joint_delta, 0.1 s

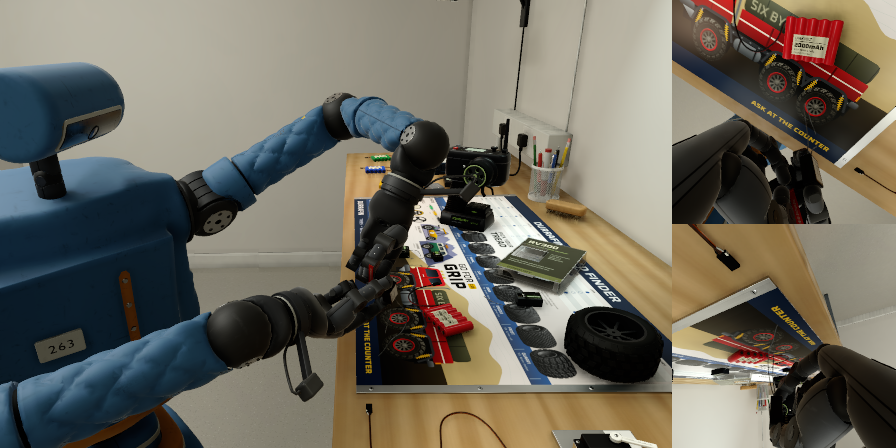R joints 97 -1 -84 77 -53 23 -6, 536 289 1007, 32 90 29, -54 42 -73, 10, tips 13 29 123, 25 66 125, 6 45 63, -14 42 57. L joints -19 122 36 98 150 -80 141, 511 279 1014, 22 -88 -42, 49 -27 83, 0, tips 16 -36 107, 24 -52 109, 6 -44 69, -13 -42 61. Torso joints 209. Camera 907 -133 1333, -69 63 -37, 68 73 -3

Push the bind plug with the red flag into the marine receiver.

R501501500500500499501490t506524492i498475490m500500500r500499501 L503498499504500499502500t502497499i500503498m500500500r500500500
